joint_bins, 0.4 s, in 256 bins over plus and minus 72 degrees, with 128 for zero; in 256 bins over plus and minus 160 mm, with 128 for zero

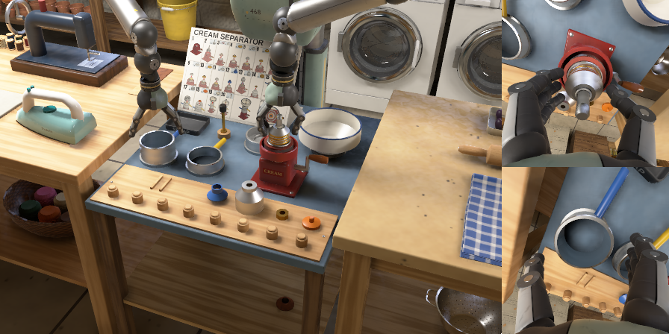R joints 106 49 -124 116 -66 0 29, 457 -264 96, 0 0 -100, -58 82 1, 126, tips 0 -76 145, 23 74 146, 0 74 147, -23 74 146. L joints 117 32 -119 123 -64 10 101, 438 136 177, 1 -2 -100, -23 97 -2, 70, tips 0 43 145, 23 -40 146, 0 -45 147, -23 -41 146. Torso joints 683. Base. Camera 1735 573 1010, -76 -31 -58, -37 93 -1

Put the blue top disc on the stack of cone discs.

128 128 128 128 128 128 128 255 128 128 128 128 128 128 128 128 128 128 128 128 133 128 132 127 125 135 127 154 128 128 128 128 127 128 128 130 128 128 128 128 128 128 128 128
